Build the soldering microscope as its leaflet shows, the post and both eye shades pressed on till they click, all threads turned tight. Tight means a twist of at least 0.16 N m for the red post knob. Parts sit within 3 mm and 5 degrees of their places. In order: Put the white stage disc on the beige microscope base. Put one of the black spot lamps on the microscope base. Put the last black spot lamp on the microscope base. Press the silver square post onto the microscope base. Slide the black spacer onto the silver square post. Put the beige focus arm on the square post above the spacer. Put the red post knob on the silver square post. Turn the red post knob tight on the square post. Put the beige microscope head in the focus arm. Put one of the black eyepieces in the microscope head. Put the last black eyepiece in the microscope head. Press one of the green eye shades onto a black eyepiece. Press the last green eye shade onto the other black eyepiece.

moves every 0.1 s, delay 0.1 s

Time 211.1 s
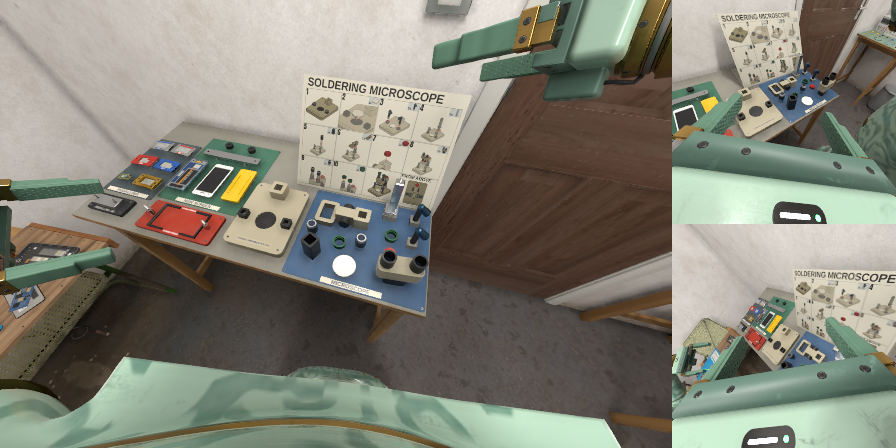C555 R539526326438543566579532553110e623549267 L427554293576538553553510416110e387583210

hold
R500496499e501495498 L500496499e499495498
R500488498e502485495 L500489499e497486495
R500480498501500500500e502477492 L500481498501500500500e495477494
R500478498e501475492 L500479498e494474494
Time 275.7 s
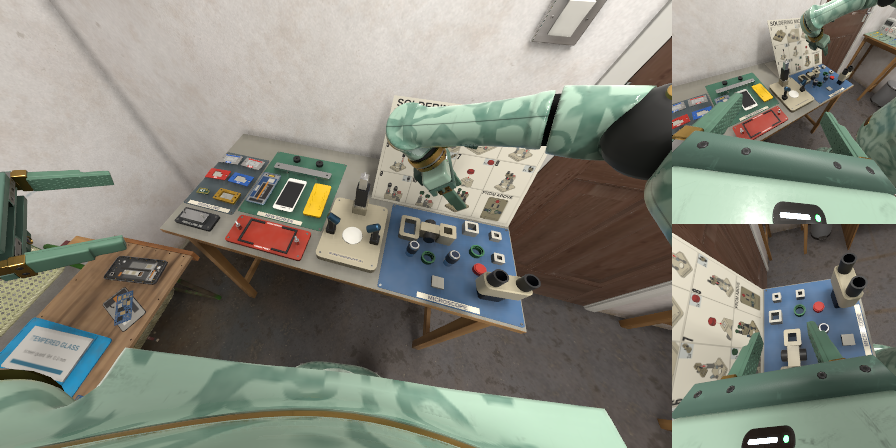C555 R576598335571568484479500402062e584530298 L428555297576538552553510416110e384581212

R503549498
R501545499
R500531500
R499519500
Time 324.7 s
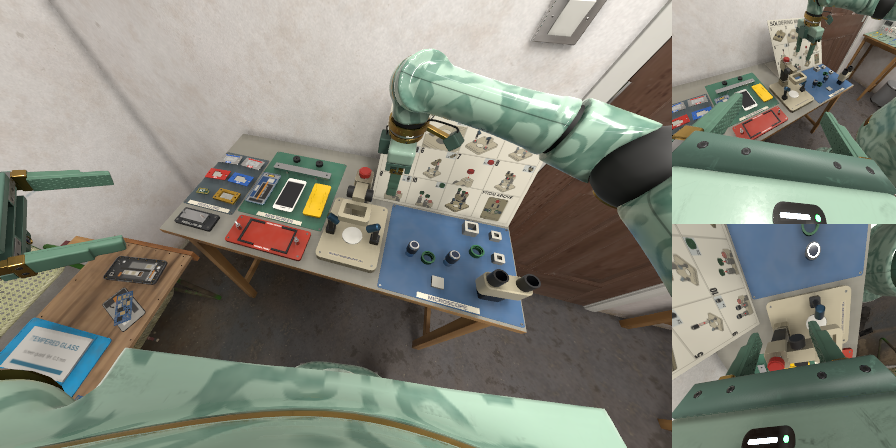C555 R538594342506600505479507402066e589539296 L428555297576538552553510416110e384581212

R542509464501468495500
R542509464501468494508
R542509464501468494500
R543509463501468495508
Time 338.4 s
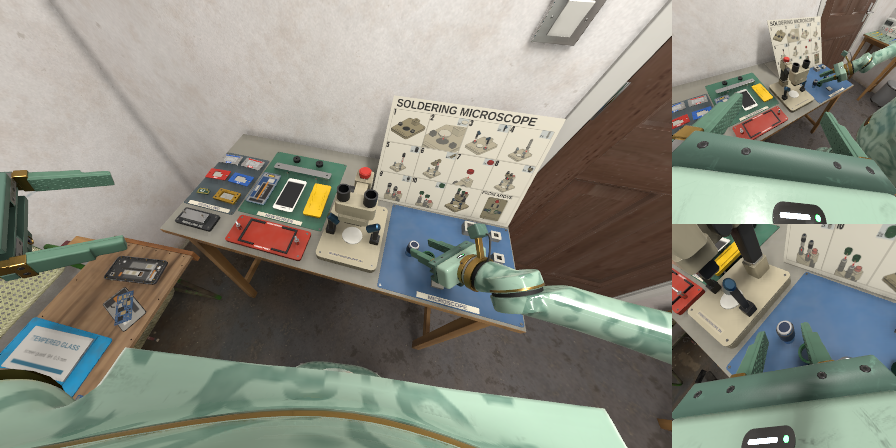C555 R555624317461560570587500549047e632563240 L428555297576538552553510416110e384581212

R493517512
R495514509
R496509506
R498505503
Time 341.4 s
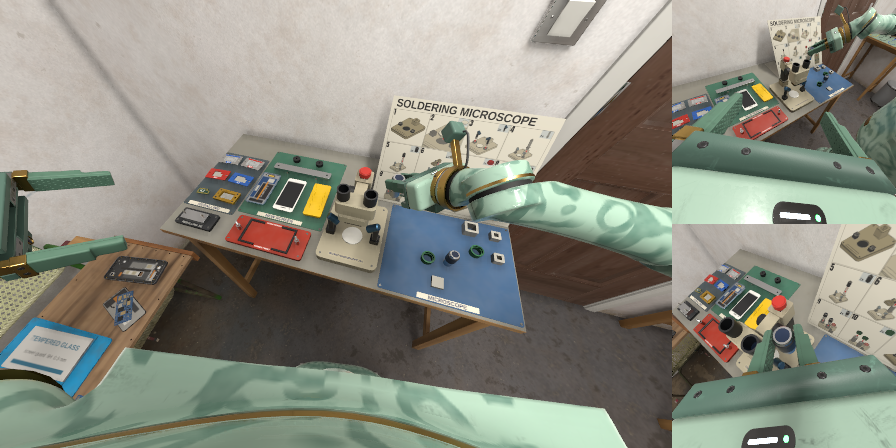C555 R531583337461560570587500549027e620554271 L428555297576538553553510416110e384581212

R452481505501500500500
R454490495501501499500
R461496487502501499500
R476503488
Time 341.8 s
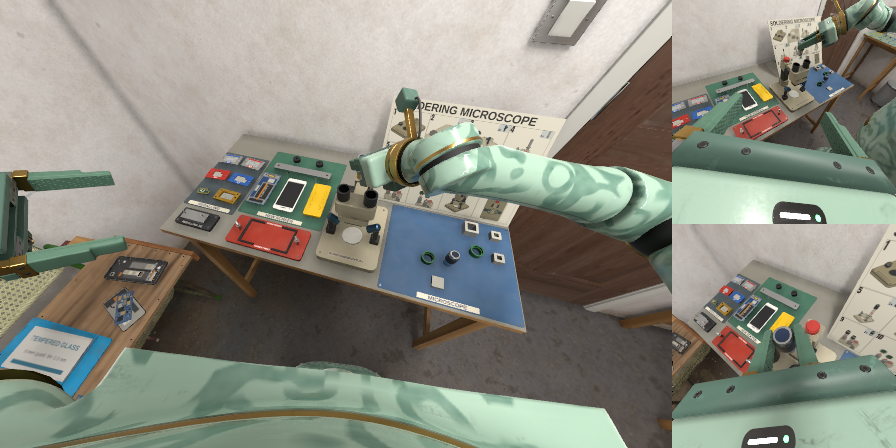C555 R512575340461559571587499549027e603552286 L428555297576538552553510416110e384581212

R490508493
R498507497
R499504499
R499502499
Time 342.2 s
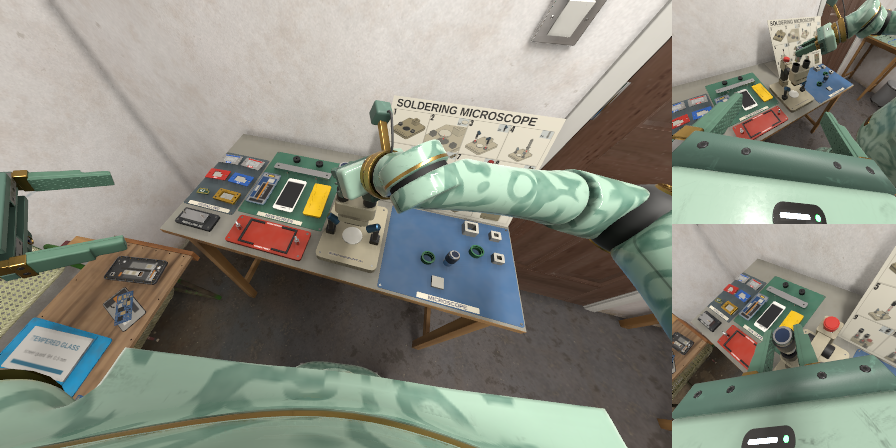C555 R505577337462558572588498548027e597555289 L428555297576538552553510416110e384581212

hold
hold
R501500500
hold
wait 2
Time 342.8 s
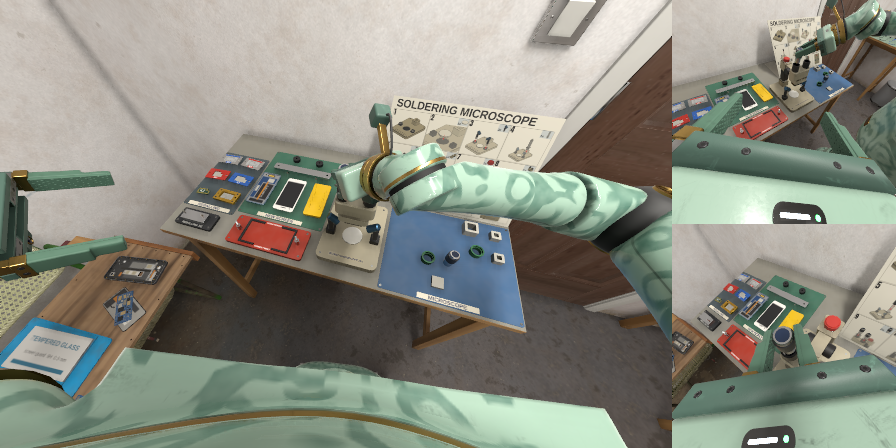C555 R505578336462558572588498548027e597555289 L428555297576538552553510416110e384581212

R500502500
R500504500
R500504500
R500504500
R501505500
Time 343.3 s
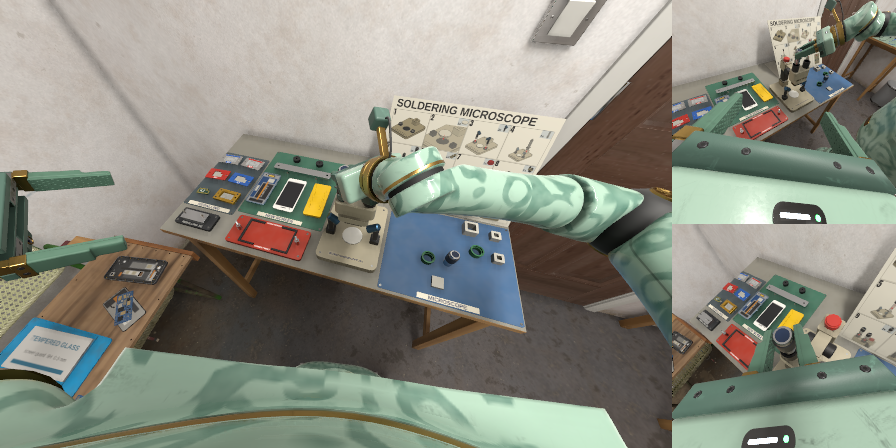C555 R505579337462558572588498548027e597556289 L428555297576538552553510416110e384581212

R501505500
R500504500
R500506500
R500505500
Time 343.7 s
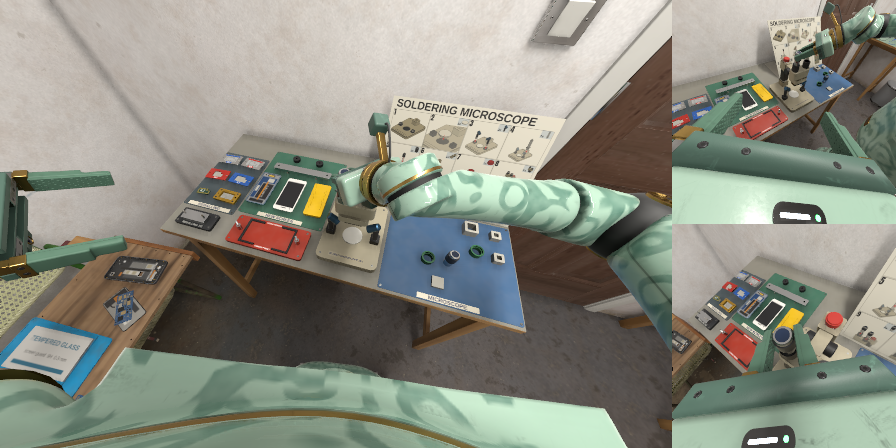C555 R505582337461558572588498548027e598557288 L428555297576538552553510416110e384581212

R501504500
R501504500
R501505500
R501505500
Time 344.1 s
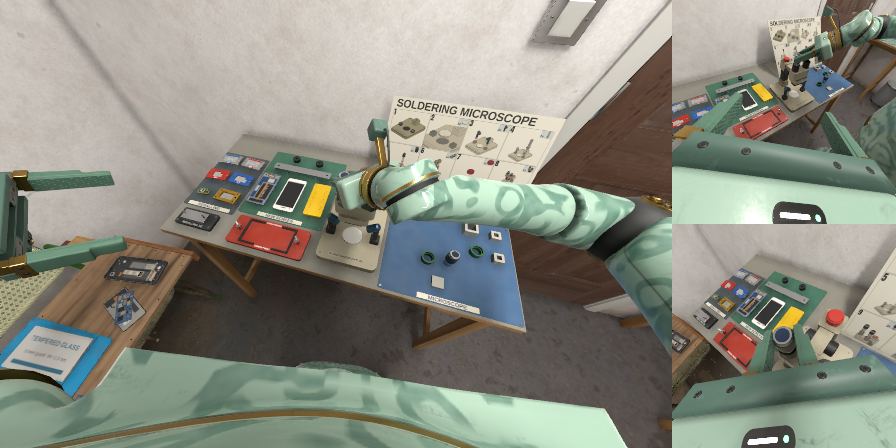C555 R505584337461558572587498548027e598558288 L428555297576538552553510416110e384581212

R501505500
R500504501
R500504501
hold
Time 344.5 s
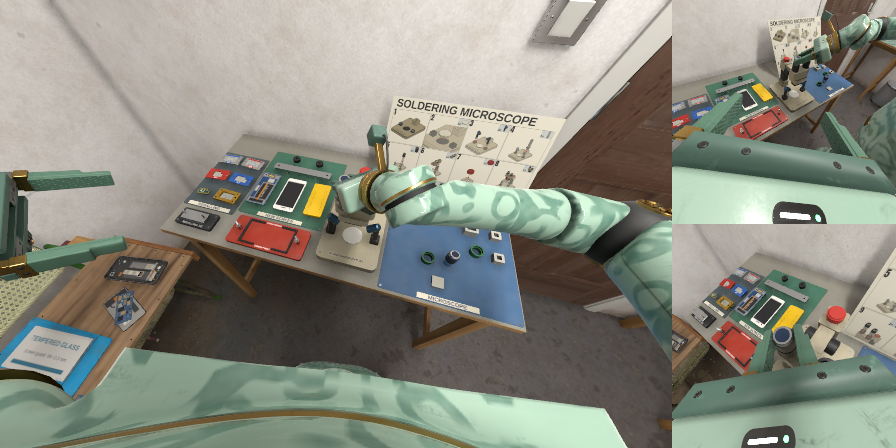C555 R505586337461558572587498548027e598560287 L428555297576538552553510416110e384581212

R501501500
hold
hold
R501500500500500500511
hold
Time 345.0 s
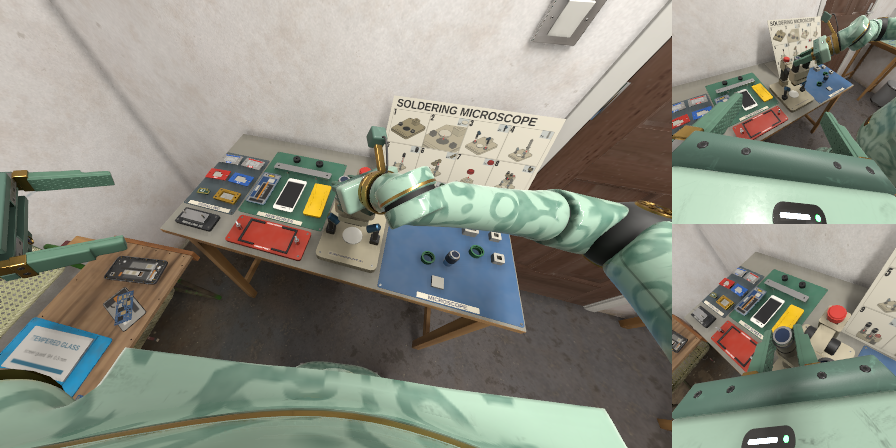C555 R505586337461558572587498548028e598560287 L428555297576538552553510416110e384581212

R500499500
hold
hold
hold
hold
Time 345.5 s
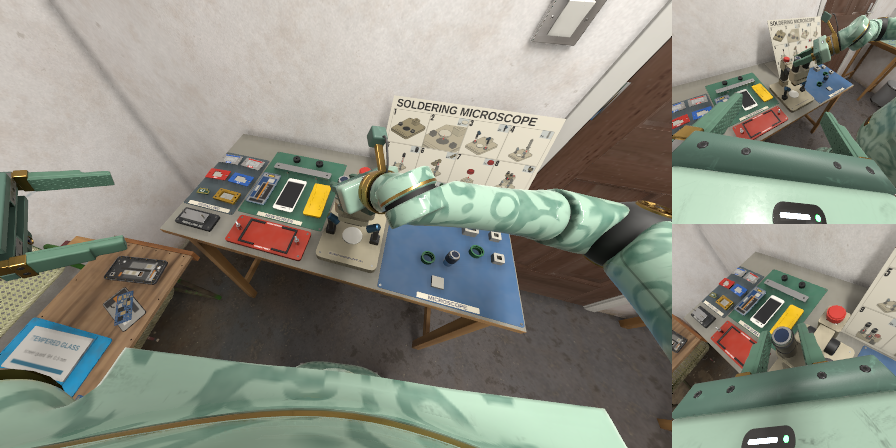C555 R505586337461558572587498548038e598560287 L428555297576538552553510416110e384581212

hold
R504491493
R509482486
R518477484500501500500
R528478487500502500500
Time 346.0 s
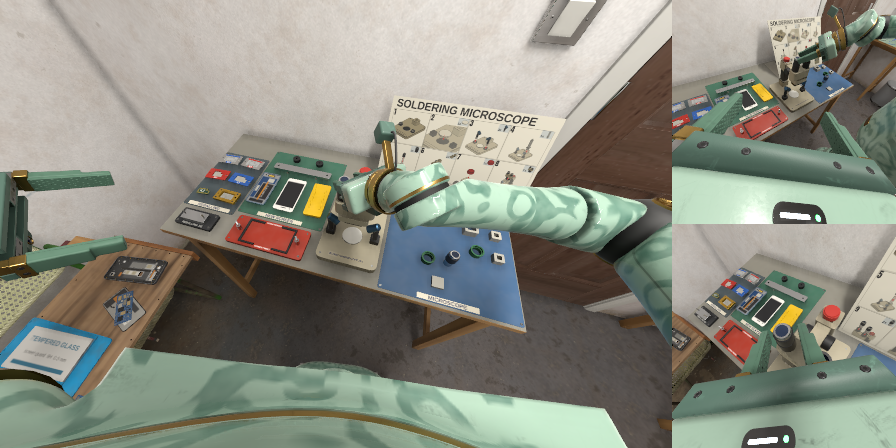C555 R508581333461558572588498548038e600558286 L428555297576538552553510416110e384581212

R541488496499503500500
R550501505499505500500
R551514504499506501500
R548524497499506501504
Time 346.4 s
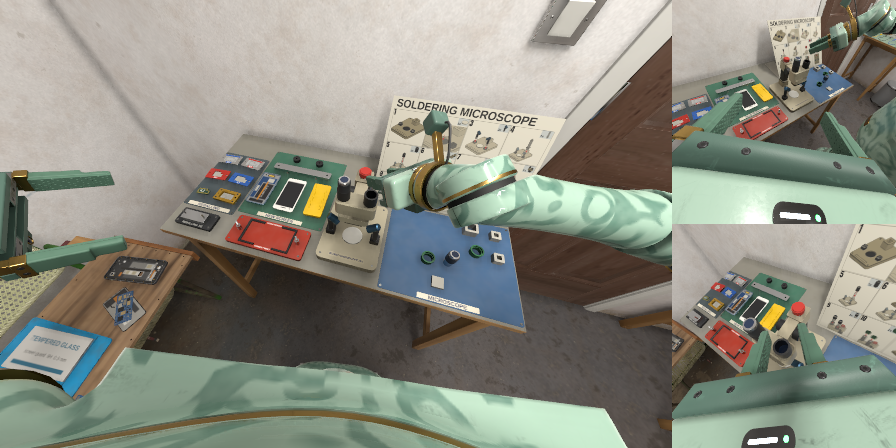C555 R526579332466558573590499543038e613553278 L428555297576538552553510416110e384581212

R545530492500506500500
R543534489500506499500
R540534487500505499500
R539535486499505500500
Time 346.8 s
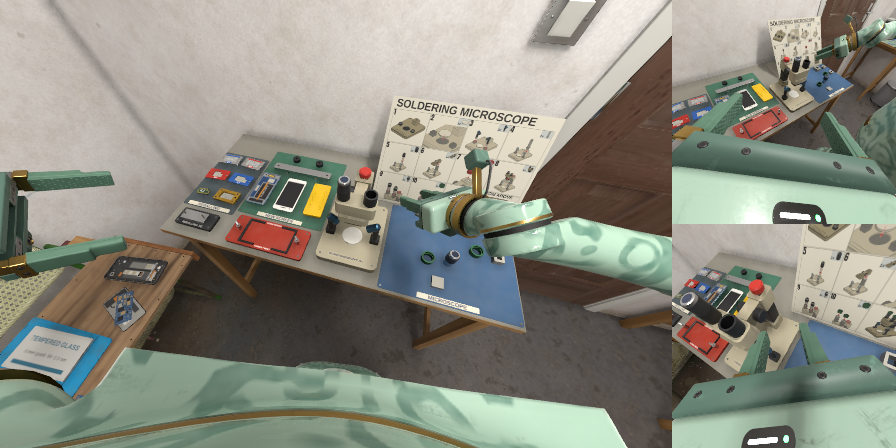C555 R545592328472559576594500535042e626556260 L428555297576538552553510416110e384581212

R539535483499505500500
R538534480500505500504
R536532477500504500500
R536532474500503500500
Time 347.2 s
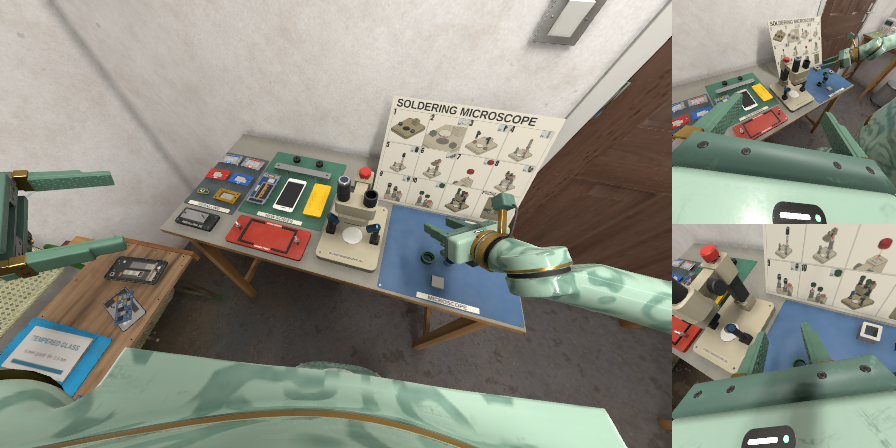C555 R562607320477559577596500529046e633556243 L428555297576538552553510416110e384581212

R534530474500503500500
R530527477
R521519484500502499500
R513511490
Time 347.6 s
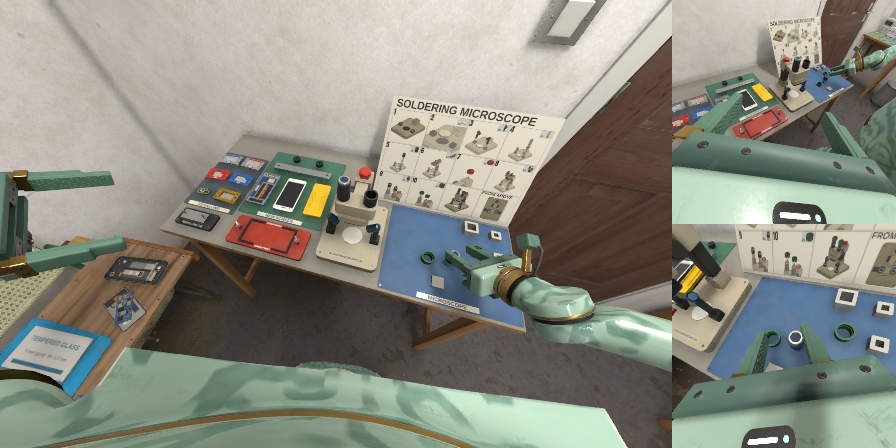C555 R576620310479560578597500525046e637551230 L428555297576538552553510416110e384581212

R507505495
R504503497
hold
R501500500
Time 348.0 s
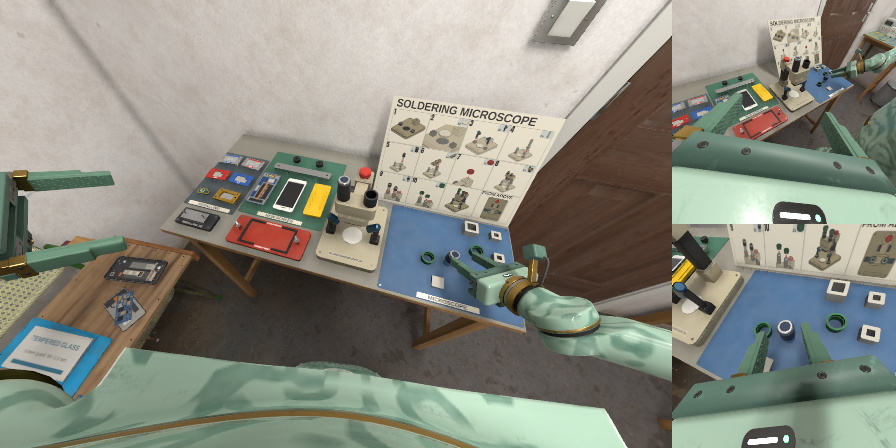C555 R578622307481560578597500524046e638550227 L428555297576538552553510416110e384581212

hold
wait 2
R499506505
R497513511
R496516514500500501500
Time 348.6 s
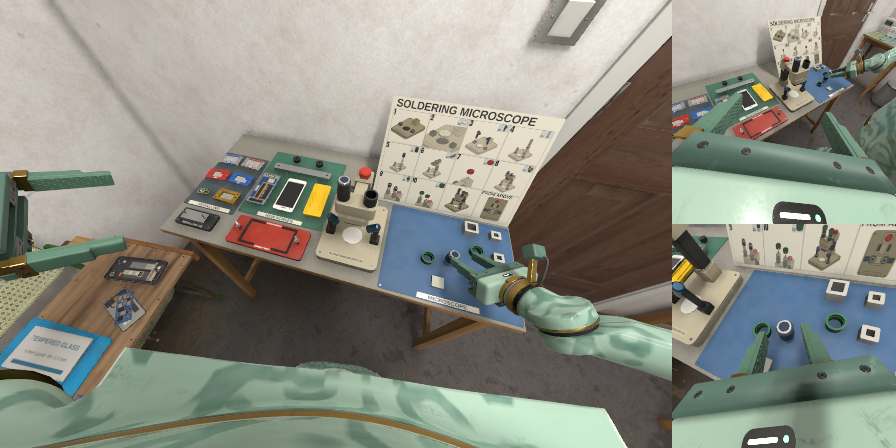C555 R578623308481560578597500524046e637551228 L428555297576538552553510416110e384581212

R497516514
R497513510
R498509507
R499504504
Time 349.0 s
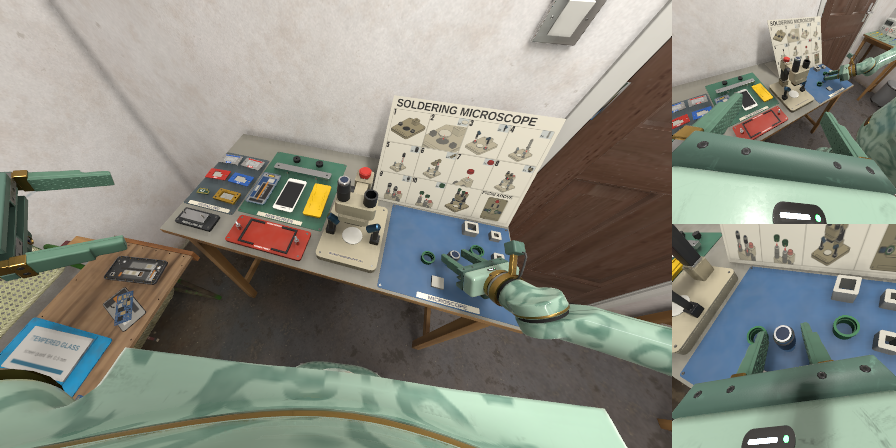C555 R577630314480559578597501524046e635558233 L428555297576538552553510416110e384581212

hold
hold
R500500500500501500460
R500500500500501500460
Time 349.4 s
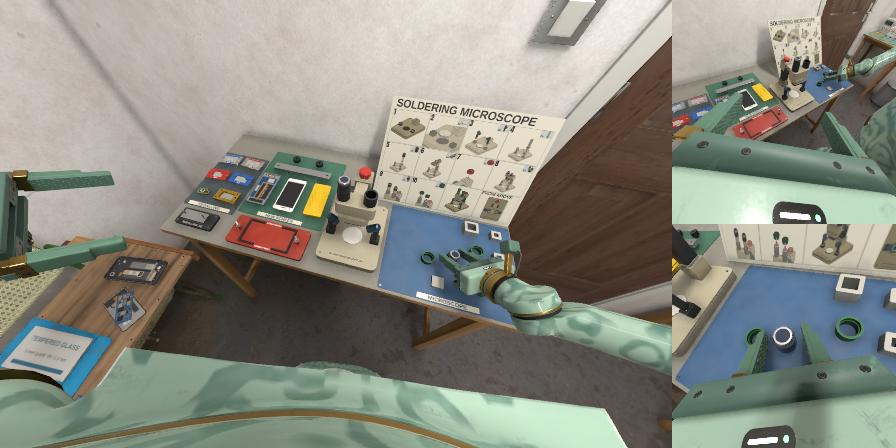C555 R577631315480559578597501524046e634559233 L428555297576538552553510416110e384581212

R500500500500500500462
hold
hold
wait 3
R499489500
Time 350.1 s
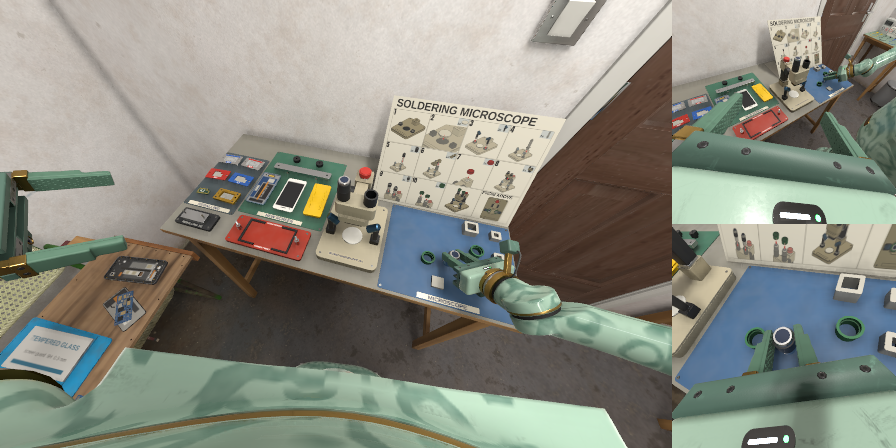C555 R577631315480559578597501524027e634559234 L428555297576538552553510416110e384581212

R496478500
R486472503500498500500
R476470507500496500500
R468468510500496500500e497499520
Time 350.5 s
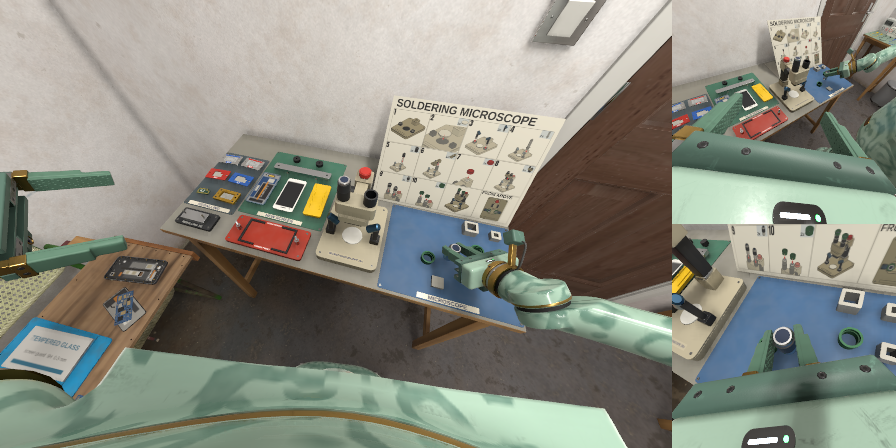C555 R572622316479560578597501526027e635556234 L428555297576538552553510416110e384581212

R462467511501495500500e494502525
R460466511501495500500
R461465511501495500500
R461465511501494500500
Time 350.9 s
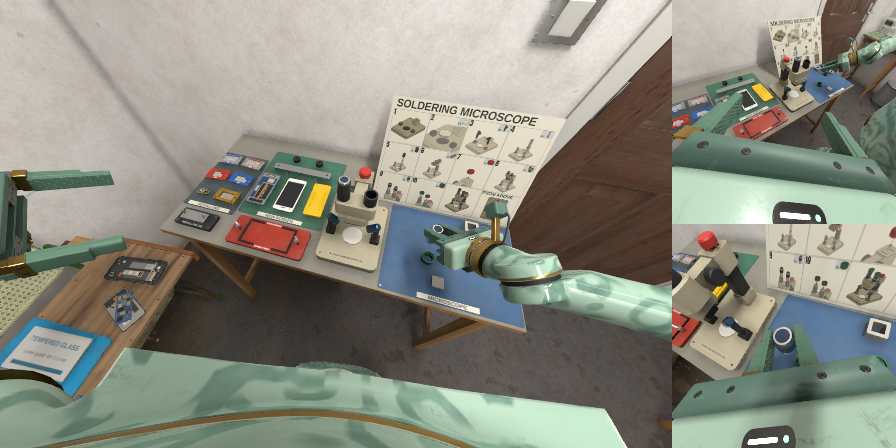C555 R557607321474559577595500532027e633557244 L428555297576538552553510416110e384581212

R461465511500494500500
R461465511500495500500
R461465511501495500500
R461465511501495500500
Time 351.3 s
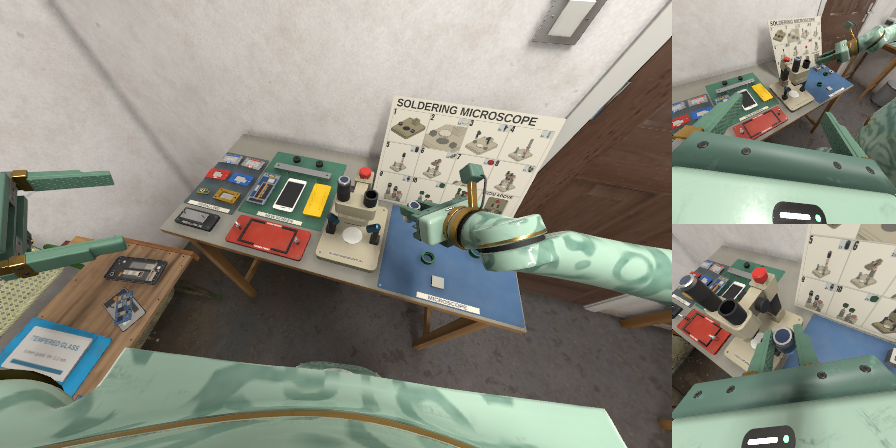C555 R540592326468559574592499540027e627557259 L428555297576538552553510416110e384581212

R462466510501495500500
R465468509501495500500
R471474508500496500500
R481487505
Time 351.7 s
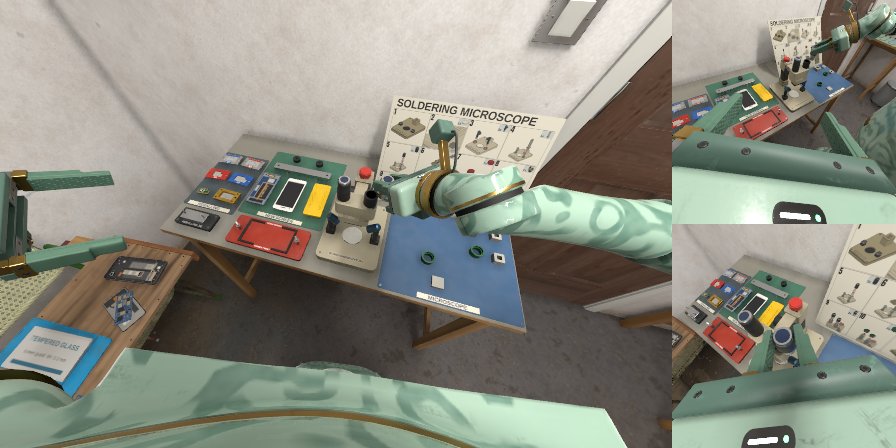C555 R524578331463558573589498547027e616554275 L428555297576538552553510416110e384581212

R491500503501499501500
R497504501
R499502500500499500500
R499501500
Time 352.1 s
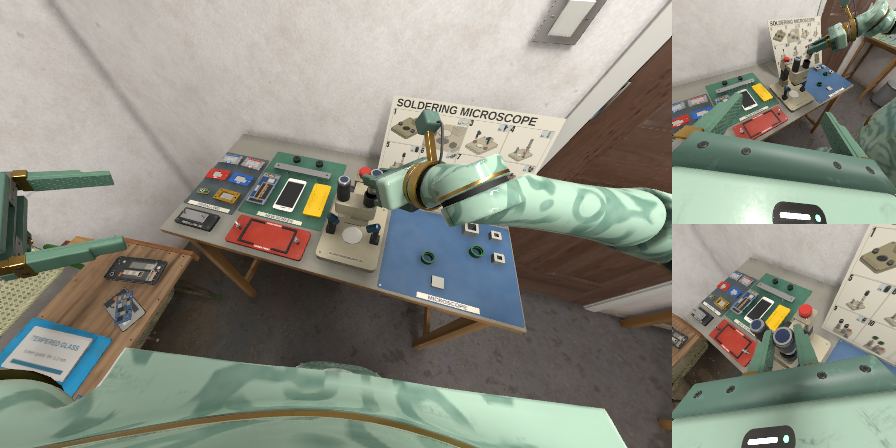C555 R520578332461557572588499548027e612553279 L428555297576538552553510416110e384581212

hold
hold
hold
R499501500
R499503500
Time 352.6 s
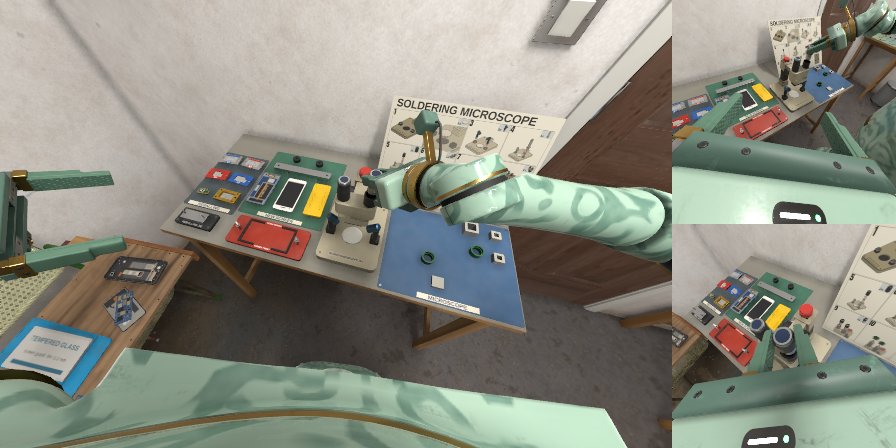C555 R520578332461558572588498548027e612553279 L428555297576538552553510416110e384581212

R499504499
R499504499
R499504500
R500505500
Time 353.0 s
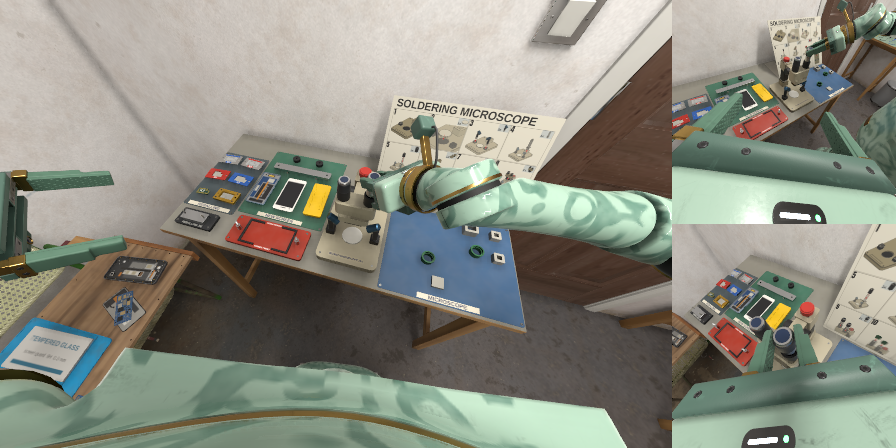C555 R519580332461558572588498548027e611554279 L428555297576538552553510416110e384581212

R500505500
R500506500
R500505500
R500504500
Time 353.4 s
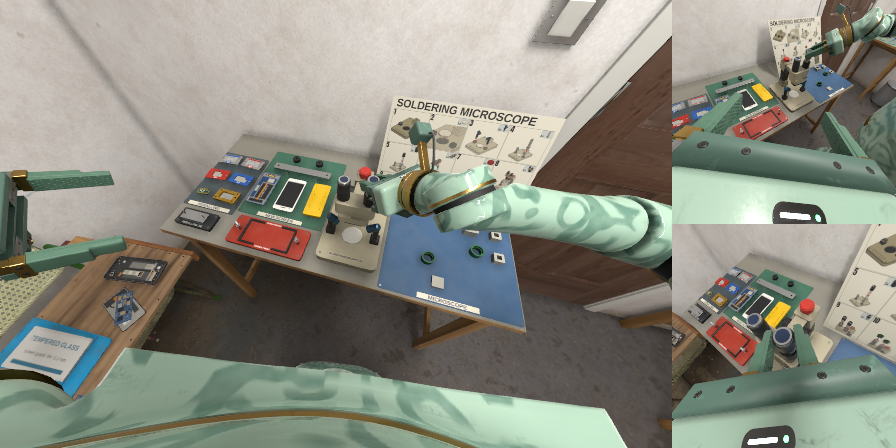C555 R519582332461558572587498548027e611556279 L428555297576538552553510416110e384581212

R500505500
R500505500
R500505500
R500505500
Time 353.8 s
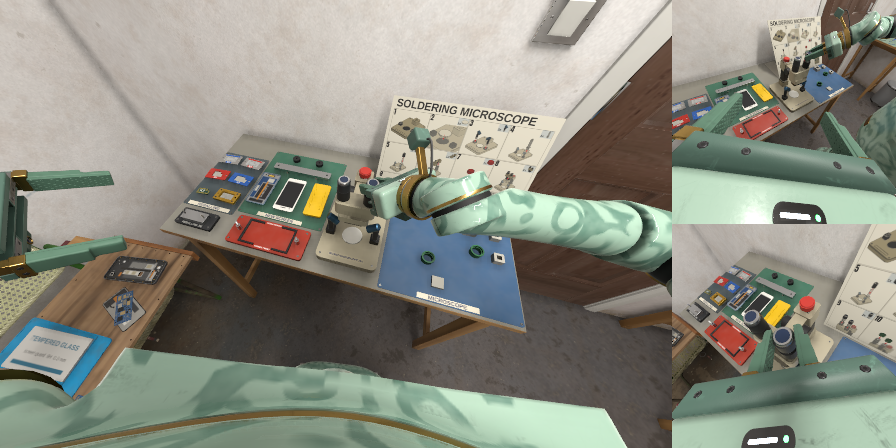C555 R519584332461558572587498548027e611557278 L428555297576538552553510416110e384581212

R500504500
R500504500
R500503500
hold
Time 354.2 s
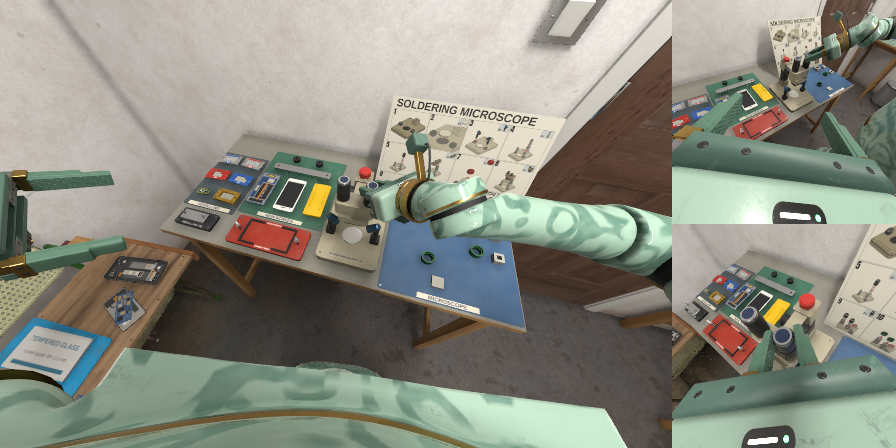C555 R519586333461558572587498548027e611558278 L428555297576538552553510416110e384581212

hold
R500501500499500499511
R500500500
R500498500500500500500
hold
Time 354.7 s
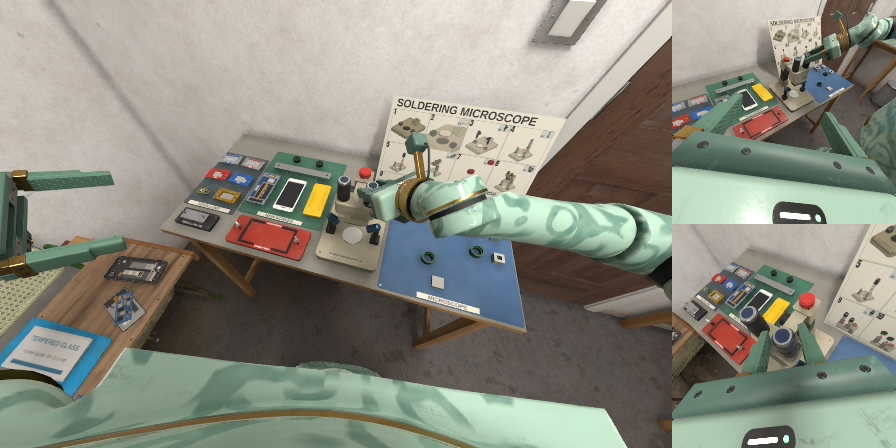C555 R519586332462559571587498548038e611558278 L428555297576538552553510416110e384581212

hold
R500500500
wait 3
R504490492
R509483486
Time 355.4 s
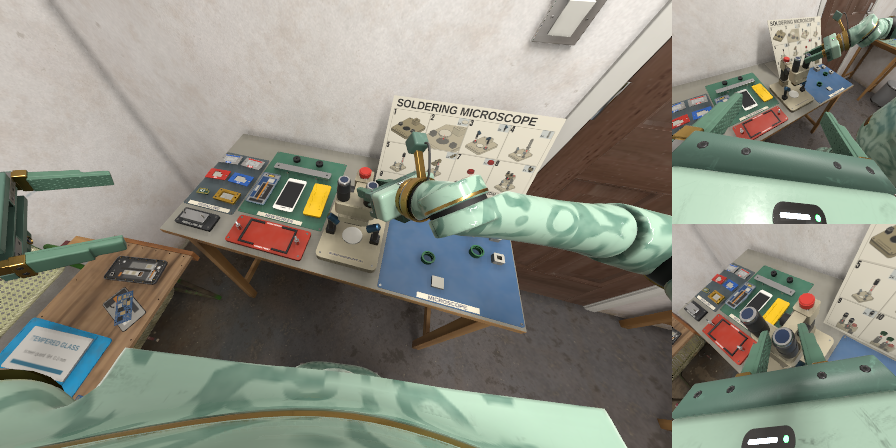C555 R519586333462558572588498548038e611558278 L428555297576538552553510416110e384581212

R517488484
R525500487500500500508
R531518495499500500500
R534535502
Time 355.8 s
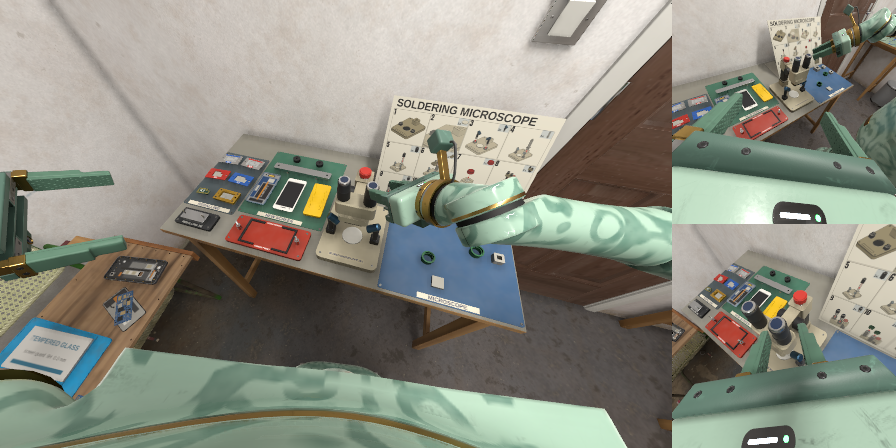C555 R526582327462558572588498548038e618555272 L428555297576538552553510416110e384581212

R535542502
R535542498499500501500
R536541491
R535539486500500500504
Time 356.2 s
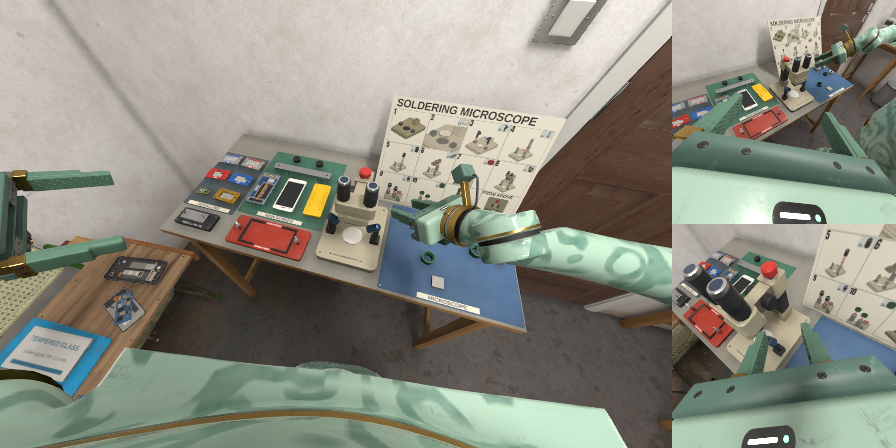C555 R541599326461559570587500548046e628557257 L428555297576538552553510416110e384581212

R534538481
R534537478499500500504
R532534477
R529531478
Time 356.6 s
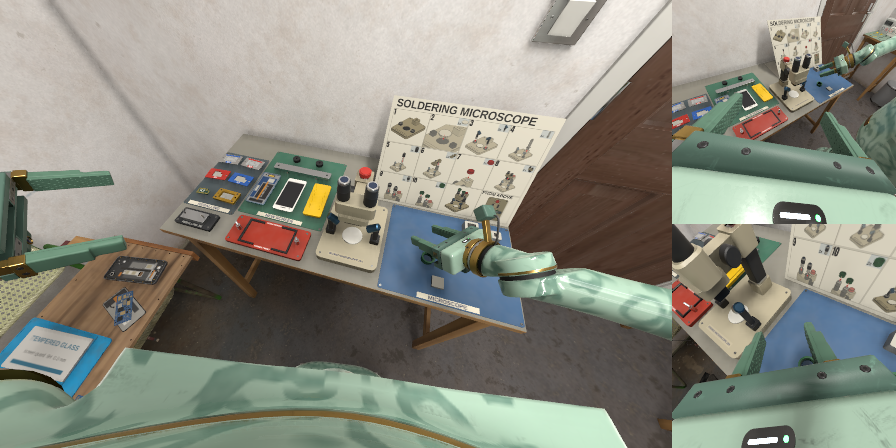C555 R556616319461560570587501549054e633557242 L428555297576538552553510416110e384581212

R520522484500501499500
R512513491
R506506496
R503503497
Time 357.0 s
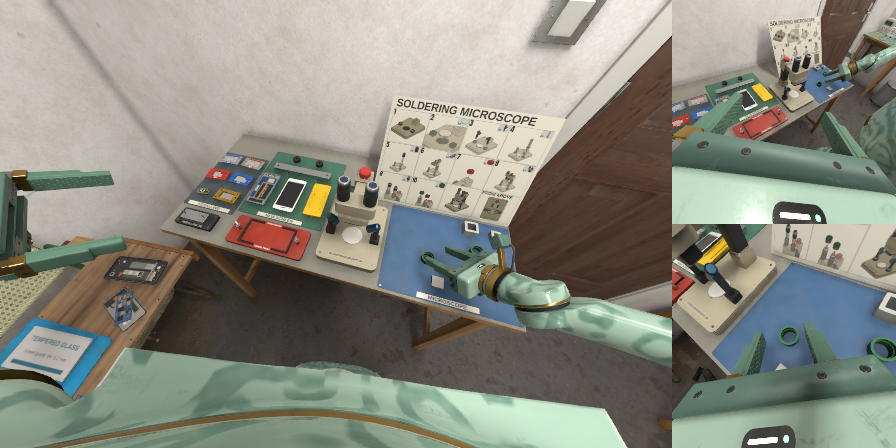C555 R565626311461560570588500548054e635557233 L428555297576538552553510416110e384581212

R502502498
hold
hold
hold
